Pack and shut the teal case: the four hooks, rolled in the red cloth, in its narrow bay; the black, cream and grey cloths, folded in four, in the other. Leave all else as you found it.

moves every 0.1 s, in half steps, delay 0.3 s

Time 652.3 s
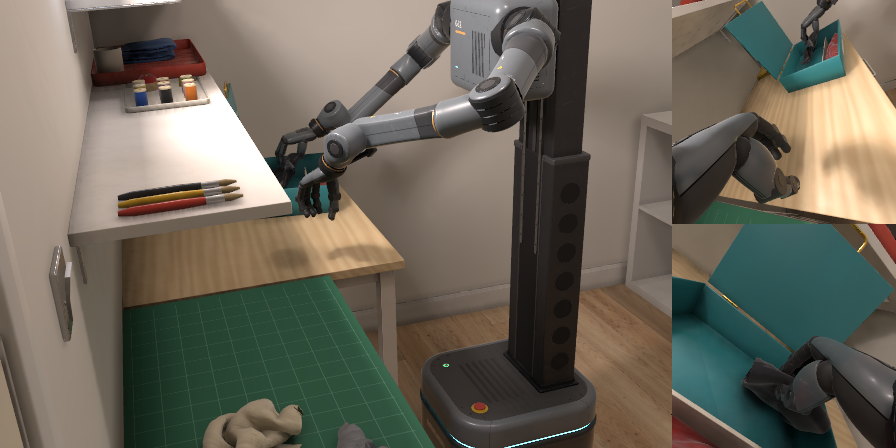C522 R451685820467594495407466487000t518543621i525559625m506559625r487553621e564607854 L482670676500600500571500429035t517479624i526428625m506428625r485427621e575596620

R508524503502500487500
R506522502502500487500
R506522502502500487500
R503516502502500489500
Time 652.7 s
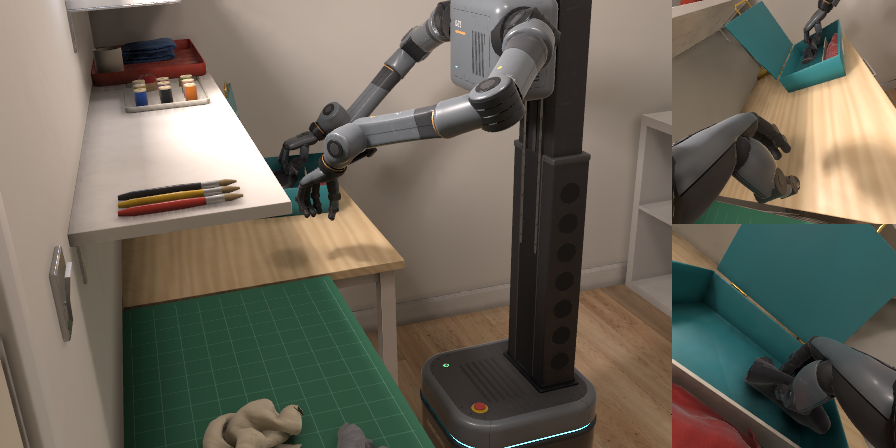C522 R454690820476597497404476487000t518543621i525559625m506559625r487553621e558602854 L482670676500600500571500429035t517479624i526428625m506428625r485427621e575596620

R503514499502500494500
hold
R502502501
hold
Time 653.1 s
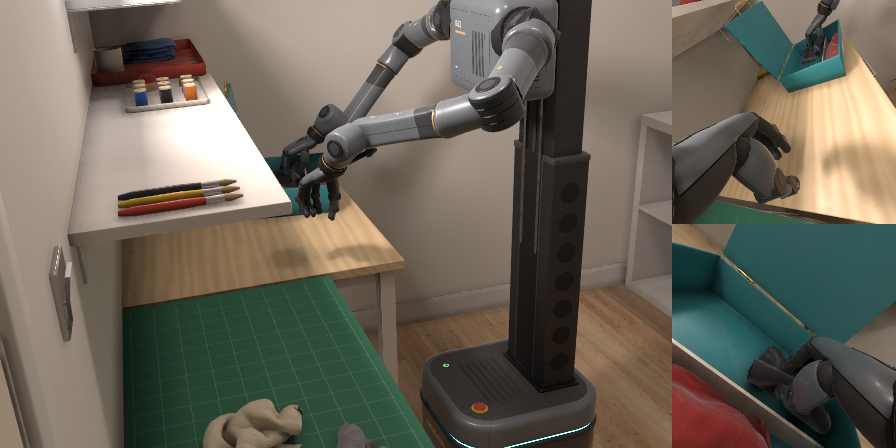C522 R455695821485599498402485486000t518543621i525559625m506559625r487553621e552598854 L482670676500600500571500429035t517479624i526428625m506428625r485427621e575596620

hold
R498500499501500498500t502516493i499486495m500493497
Rt501513495i499488496
R499500502499500497500t501508497i499491497m500495498r500501500
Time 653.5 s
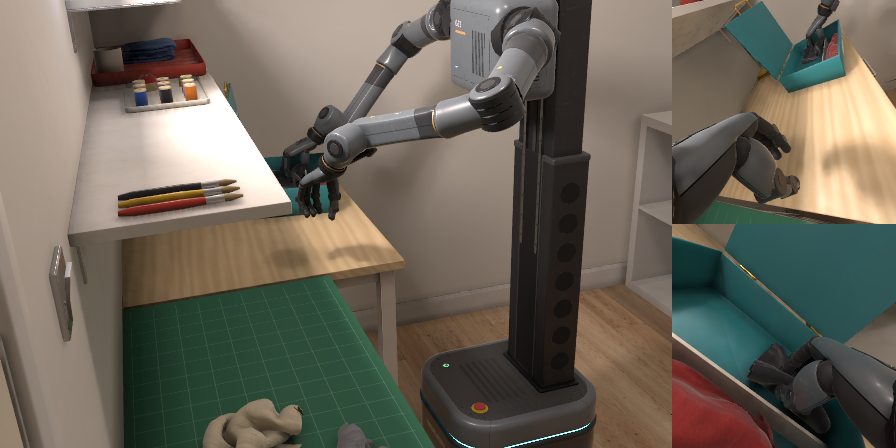C522 R456696821486599498402486486000t518543621i525559625m506559625r487553621e552598853 L482670676500600500571500429035t517479624i526428625m506428625r485427621e575596620

Rt500498500i500497498m500499499r500505500
R499502502499500497500t499491502i500502500m500502500r499508500
R498502499t499491502
R498500499501500498500t499488502i501506501m500505500r499506500
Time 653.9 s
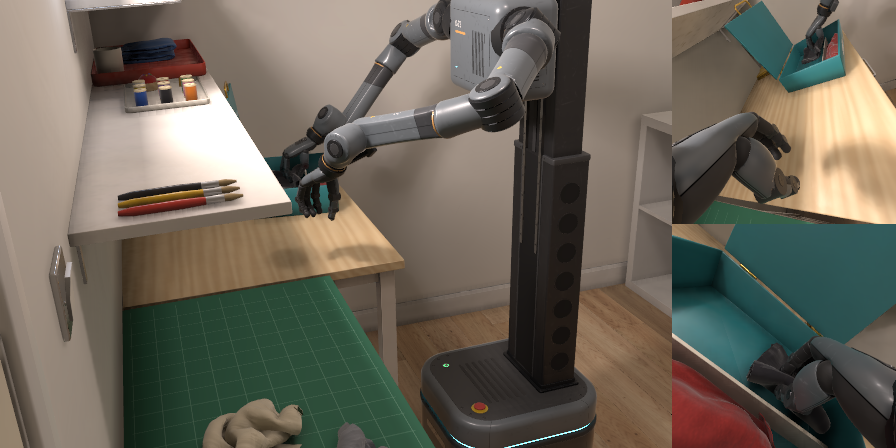C522 R455696821487599498402487486000t518542622i525559625m506558625r487553621e551597853 L482670676500600500571500429035t517479624i526428625m506428625r485427621e575596620

R500500500502500497500t500495501i500503500m500503500
Rt500495500i500504500m500505500r500505500
R500500500499502497500t500499500i500501500m500502500r500502500
R500498500t500496500i500505500m500505500r500505500
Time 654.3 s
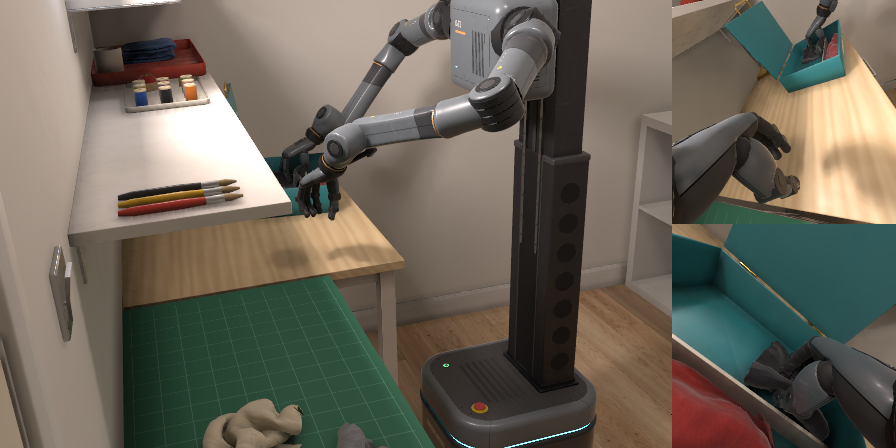C522 R455696821489599498402489486012t517533624i525561625m506561625r486561621e549597853 L482670676500600500571500429035t517479624i526428625m506428625r485427621e575596620

R500498500501500498500t500497500i500502500m500502500r500502500
R500498500t500493500i500505500m500505500r500505500
R503498499t500495500i500501500m500501500r500501500
R503496499t500491500i500504500m500504500r500504500
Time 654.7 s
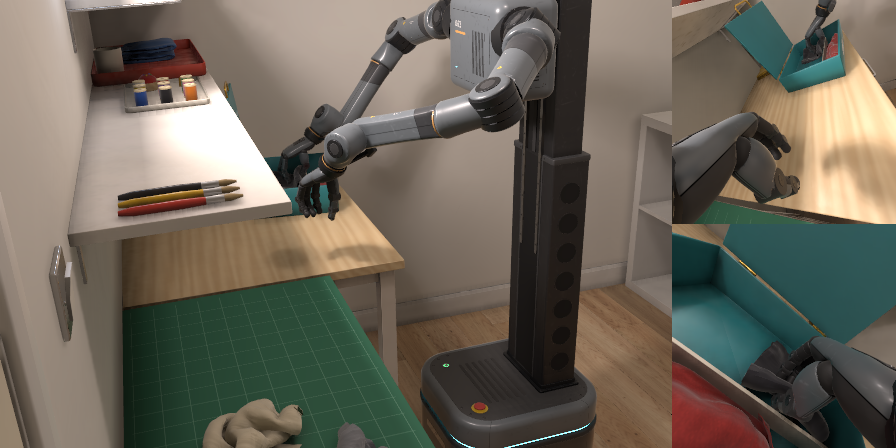C522 R455696821491600499401491487019t517529624i525565625m506565624r486565621e548595853 L482670676500600500571500429035t517479624i526428625m506428625r485427621e575596620

R504494501t500492500i500502500m500501500r500502500
R506494499t500488500i500504500m500504500r500504500
R506494499t500490500i500502500m500502500r500502500
R506490499t500489500i500503500m500503500r500503500
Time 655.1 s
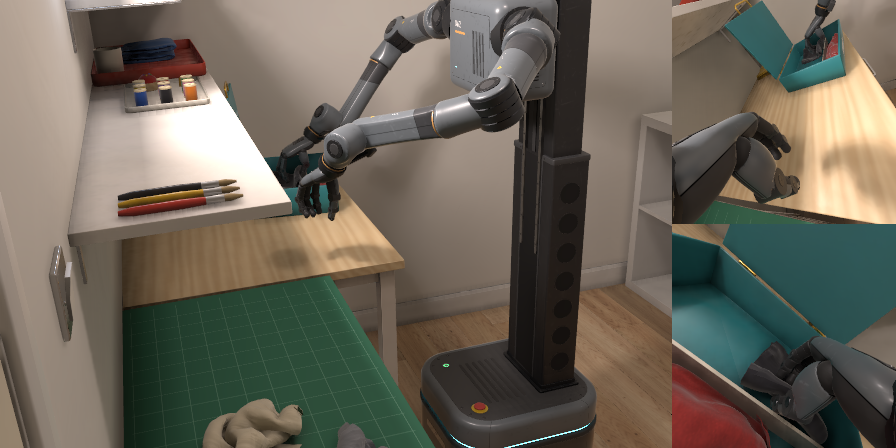C522 R455696821491600499401491486025t517527623i525568625m506569624r485569621e547594853 L482670676500600500571500429035t517479624i526428625m506428625r485427621e575596620

R504488501t500490500
R504482501t500492501
R506478499m500501500
R506474499
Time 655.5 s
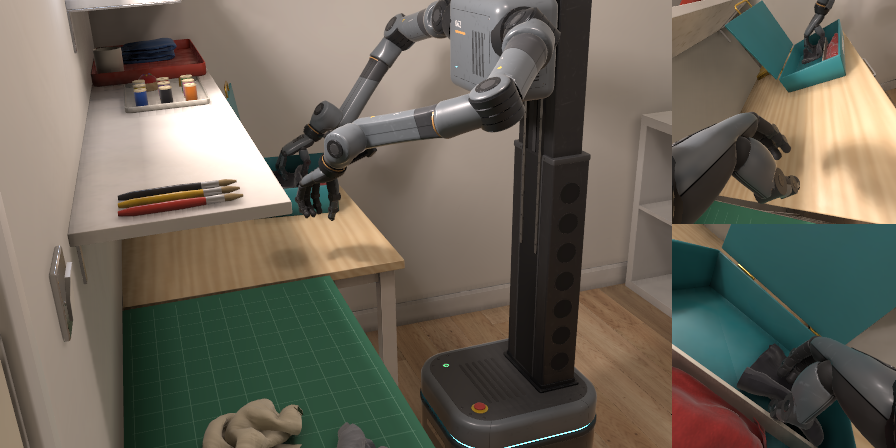C522 R455694821491600499401491486035t517520623i526572625m506572625r485573621e547592853 L482670676500600500571500429035t517479624i526428625m506428625r485427621e575596620

R503474499t499498500e493468503
R501472498t500503500e492466502
R499470497t500503500i500498500r500498500e502470504 Lr500499500
R503468495t500507500m500499500r500497500 L501500498500498500500
